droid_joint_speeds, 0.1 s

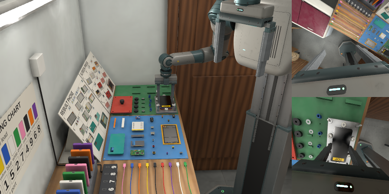R joints -45 24 40 121 -138 91 -70, 133 -553 36, 0 0 -100, -80 60 0, 71. L joints 116 37 -88 112 -64 98 -103, 499 153 562, 0 0 -100, 0 -100 0, 128. Torso joints 938. Base. Camera 1152 577 843, -54 -70 -46, -79 62 -2

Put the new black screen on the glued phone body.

[0.00, 0.00, -0.02, 0.01, -0.01, 0.02, 0.02, 0.33, 0.00, 0.00, 0.00, 0.00, 0.00, 0.00, 0.00, 0.00, 0.000, 0.000, 0.000, 0.00]
